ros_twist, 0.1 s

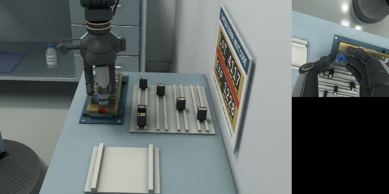R 680 130 75, 1 0 -100, -78 63 0, 36, tips 0 -31 176, 30 28 178, 0 28 178, -30 28 178. Base. Camera 1296 -446 572, -54 66 -52, 77 64 2

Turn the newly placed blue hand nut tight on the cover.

twist: {linear: {x: 0.002, y: 0.003, z: 0.004}, angular: {x: 0.00, y: 0.00, z: 1.64}}
gripper: {position: 0.037}
thumb: {thumb_x: 0.000, thumb_y: 0.000, thumb_z: 0.000}
index: {index_x: 0.000, index_y: 0.000, index_z: 0.000}
middle: {middle_x: 0.000, middle_y: 0.000, middle_z: 0.000}
ring: {ring_x: 0.000, ring_y: 0.000, ring_z: 0.000}
cmd_vel: {linear: {x: 0.000, y: 0.000}, angular: {z: 0.00}}
